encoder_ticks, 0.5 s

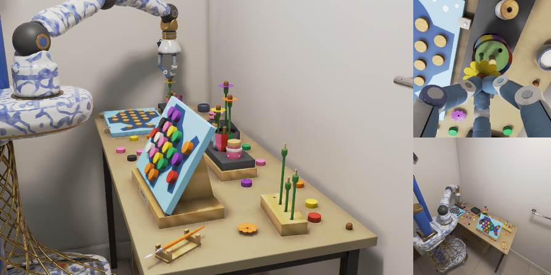R joints -40 62 -12 48 12 71 45, 572 365 173, -1 1 -100, 97 -26 -1, 0, tips 0 -7 147, 6 4 147, -6 3 147. Torso joints 571. Base. Camera 136 -1608 535, 27 91 -30, 96 -29 -1
1592,2752,1912,2600,2183,2854,2563,0,0,-7,147,6,4,147,-6,3,147,571,0,0,2048

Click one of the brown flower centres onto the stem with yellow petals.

1591,2766,1911,2598,2182,2844,2565,0,0,0,144,-2,-1,142,3,-2,142,570,0,0,2048
